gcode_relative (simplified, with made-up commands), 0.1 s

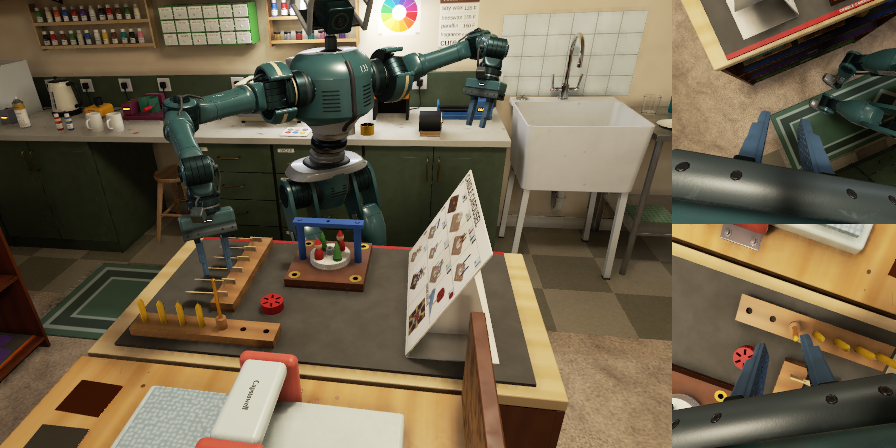R 510 -572 190, 25 -3 -97, -14 -99 -1, 38. L 401 272 330, 8 -31 -95, -97 -26 0, 32. Base. Camera 1396 -754 734, -78 42 -47, 50 87 -5

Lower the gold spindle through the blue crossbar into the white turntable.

T1 G91 G1 X1.8 Y-3.8 Z-0.1 A-0.1 B0.2 C-0.4 S37.8
